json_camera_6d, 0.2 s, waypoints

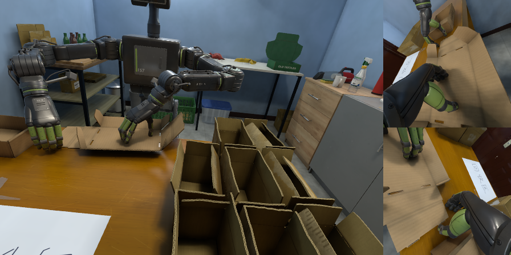R -434 37 618, -21 82 54, 63 54 -56, 51, tips 15 14 124, 20 81 125, 4 79 125, -12 80 122, -27 82 109. L -192 28 700, -12 88 46, 87 -13 47, 74, tips 15 -2 124, 21 -91 126, 4 -90 125, -12 -92 122, -27 -93 108. Base. Camera 384, 11 -88 -46
{"right": {"position": [-0.434, 0.037, 0.618], "rotation": [0.748, -0.217, 0.628, 0.629, 0.536, -0.564], "gripper": 0.051, "thumb": [0.015, 0.014, 0.124], "index": [0.020, 0.081, 0.125], "middle": [0.004, 0.079, 0.125], "ring": [-0.012, 0.080, 0.122], "little": [-0.027, 0.082, 0.109]}, "left": {"position": [-0.192, 0.028, 0.700], "rotation": [-0.474, -0.453, 0.755, 0.873, -0.127, 0.472], "gripper": 0.074, "thumb": [0.015, -0.002, 0.124], "index": [0.021, -0.091, 0.126], "middle": [0.004, -0.090, 0.125], "ring": [-0.012, -0.092, 0.122], "little": [-0.027, -0.093, 0.108]}, "base": [0.000, 0.000, 0.000]}

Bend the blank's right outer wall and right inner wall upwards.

{"right": {"position": [-0.439, 0.033, 0.632], "rotation": [0.747, -0.218, 0.628, 0.627, 0.544, -0.557], "gripper": 0.051, "thumb": [0.015, 0.014, 0.124], "index": [0.021, 0.080, 0.125], "middle": [0.004, 0.079, 0.125], "ring": [-0.012, 0.081, 0.122], "little": [-0.027, 0.082, 0.109]}, "left": {"position": [-0.192, 0.030, 0.702], "rotation": [-0.474, -0.455, 0.754, 0.874, -0.133, 0.468], "gripper": 0.075, "thumb": [0.015, -0.003, 0.124], "index": [0.021, -0.092, 0.125], "middle": [0.004, -0.092, 0.126], "ring": [-0.012, -0.091, 0.122], "little": [-0.028, -0.093, 0.108]}, "base": [0.000, 0.000, 0.000]}
